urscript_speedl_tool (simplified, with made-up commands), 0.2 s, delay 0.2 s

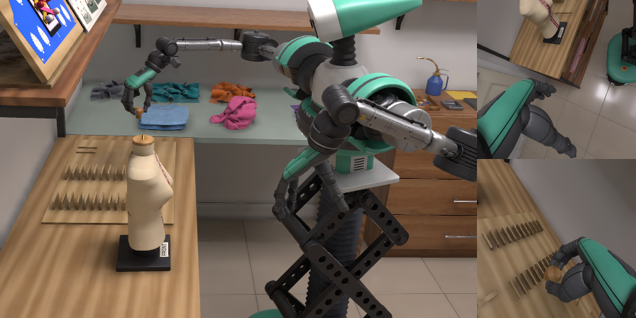R -284 661 1813, -1 100 0, -84 -1 -54, 25, tips 15 26 124, 24 65 125, 7 66 125, -10 43 56, -22 42 51. L 181 548 1010, 31 93 -18, 80 -36 -48, 96, tips 15 12 123, 21 -106 124, 4 -106 125, -13 -107 122, -28 -104 102. Base. Camera 910, 2 41 91, 100 -6 0

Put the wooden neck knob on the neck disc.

right: speedl(in_tool([0.195, 0.096, -0.098, 0.03, 0.00, -0.38]), a=5)
right: rq_move(228)
right: set_thumb([0.003, 0.005, 0.001])
right: set_index([0.000, 0.000, 0.000])
right: set_middle([0.000, 0.000, 0.000])
right: set_ring([0.000, 0.000, 0.000])
right: set_little([0.000, 0.000, 0.000])
left: speedl(in_tool([0.000, 0.000, 0.000, 0.00, 0.00, 0.00]), a=5)
left: rq_move(0)
left: set_thumb([0.000, 0.000, 0.000])
left: set_index([0.000, 0.000, 0.000])
left: set_middle([0.000, 0.000, 0.000])
left: set_ring([0.000, 0.000, 0.000])
left: set_little([0.000, 0.000, 0.000])
set_base([0.000, 0.000, 0.00])
